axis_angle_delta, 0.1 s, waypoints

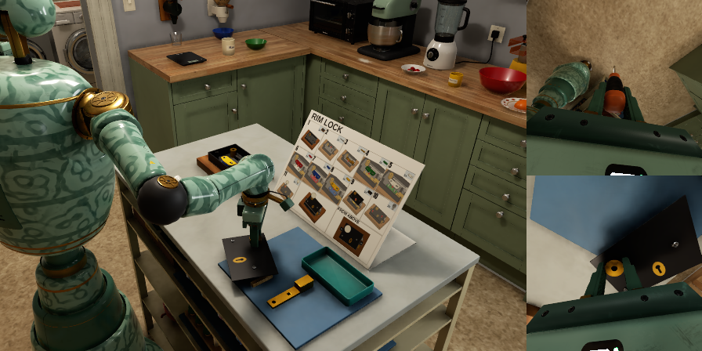R 158 -562 51, 2 1 -100, -97 -26 -2, 29. L 402 514 275, 0 0 -100, 100 8 0, 28. Base. Camera -669 -955 797, 78 35 -52, 41 -91 0

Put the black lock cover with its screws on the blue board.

right position: -0.2 -0.1 -0.1; rotation: -0.27 0.74 0.61 0.7; gripper: 0.0
left position: 0.1 0.0 -0.1; rotation: -0.53 0.03 0.85 0.4; gripper: 0.0
base: 0.0 0.0 0.0
